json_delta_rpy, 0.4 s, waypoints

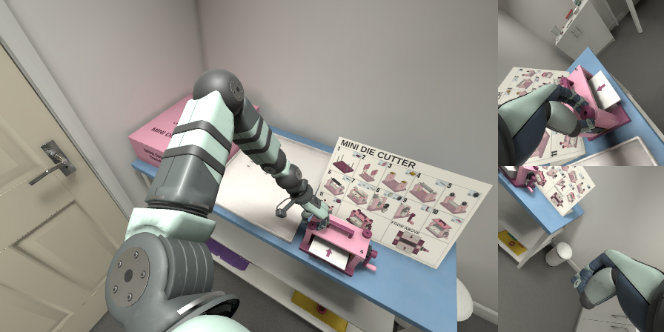R 393 -411 244, -1 0 -100, 94 35 -1, 0, tips 18 37 68, 15 38 104, 5 37 62, -9 34 56. L 471 248 124, 1 -1 -100, -60 80 -1, 19, tips 12 -24 104, 20 -56 105, 4 -54 104, -9 -35 48. Base. Head 54 46. Camera 102 67 756, 40 57 -72, 81 -58 0

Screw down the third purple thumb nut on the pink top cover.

{"right": {"position": {"x": -0.4, "y": -1.2, "z": -0.3}, "rotation": {"roll": 0.4, "pitch": 0.2, "yaw": -0.4}, "thumb": {"thumb_x": 0.6, "thumb_y": 0.2, "thumb_z": -0.4}, "index": {"index_x": -0.7, "index_y": 1.3, "index_z": 0.3}, "middle": {"middle_x": 0.0, "middle_y": 0.0, "middle_z": -0.1}, "ring": {"ring_x": 0.0, "ring_y": 0.0, "ring_z": -0.1}}, "left": {"position": {"x": -1.2, "y": -0.8, "z": 0.4}, "rotation": {"roll": 0.4, "pitch": 0.1, "yaw": -44.6}, "grip": 0.05, "thumb": {"thumb_x": 2.1, "thumb_y": -10.8, "thumb_z": -3.1}, "index": {"index_x": -0.8, "index_y": 7.6, "index_z": -2.1}, "middle": {"middle_x": 0.1, "middle_y": 3.5, "middle_z": -0.8}, "ring": {"ring_x": 0.0, "ring_y": -0.1, "ring_z": -0.3}}, "base": {"forward": -0.4, "left": 0.5, "turn_left": 0.0}, "head": {"pan": -0.1, "tilt": 0.0}}
